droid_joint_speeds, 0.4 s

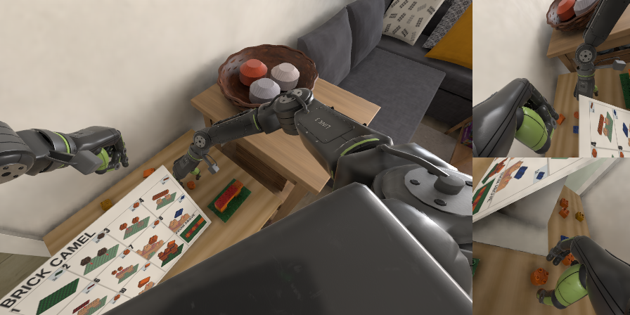R joints 67 19 -109 70 114 -31 -61, 448 0 747, 0 0 -100, -2 100 0, 50, tips 15 14 125, 24 79 125, 6 80 125, -10 41 66, -22 39 59. L joints 65 50 -59 132 62 -80 39, 404 112 1041, -1 0 -100, -81 58 0, 0, tips 21 -44 81, 17 -47 124, 6 -44 75, -10 -40 66, -22 -38 60. Torso joints 470. Base. Head -26 58. Camera 86 -29 1424, 48 -23 -85, -44 -90 0

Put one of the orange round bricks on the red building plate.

[-0.17, -0.10, 0.08, -0.25, 0.03, -0.04, -0.18, 0.64, 0.000, 0.009, 0.000, 0.000, -0.012, 0.000, 0.000, -0.012, 0.000, 0.000, 0.000, 0.000, 0.000, 0.000, 0.000, 0.00, 0.00, 0.00, 0.00, 0.00, 0.00, 0.00, 1.00, 0.000, 0.000, 0.000, 0.000, 0.000, 0.000, 0.000, 0.000, 0.000, 0.000, 0.000, 0.000, 0.000, 0.000, 0.000, 0.000, 0.000, 0.000, 0.000, 0.00, 0.00]
